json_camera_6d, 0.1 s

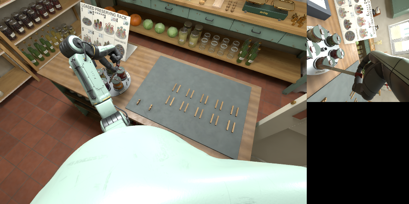R -183 -187 770, 55 51 67, 11 -83 55, 1, tips 22 41 128, 26 69 131, 8 54 75, -13 52 68. Head -17 60. Camera 796, 0 -50 -87
{"arm": {"position": [-0.183, -0.187, 0.770], "rotation": [-0.832, 0.230, 0.506, 0.105, -0.829, 0.549], "gripper": 0.001, "thumb": [0.022, 0.041, 0.128], "index": [0.026, 0.069, 0.131], "middle": [0.008, 0.054, 0.075], "ring": [-0.013, 0.052, 0.068]}, "head": [-0.289, 1.050]}

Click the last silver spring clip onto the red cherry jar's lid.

{"arm": {"position": [-0.209, -0.212, 0.767], "rotation": [-0.748, 0.317, 0.582, 0.051, -0.848, 0.528], "gripper": 0.000, "thumb": [0.025, 0.052, 0.123], "index": [0.026, 0.057, 0.124], "middle": [0.008, 0.054, 0.075], "ring": [-0.013, 0.052, 0.068]}, "head": [-0.289, 1.050]}
